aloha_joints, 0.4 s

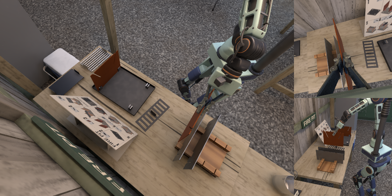R joints 34 23 91 123 -50 34 44, 383 352 336, 36 36 -86, 70 -72 -1, 2. Torso joints 376. Base. Camera 689 525 906, -13 -42 -90, -98 19 6
[0.587, 0.393, 1.588, 2.145, -0.868, 0.597, 0.760, 0.02, 0.376, 0.000, 0.000, 0.000]

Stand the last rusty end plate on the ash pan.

[0.795, 0.530, 1.604, 2.171, -0.941, 0.581, 0.593, 0.00, 0.377, 0.000, 0.000, 0.000]
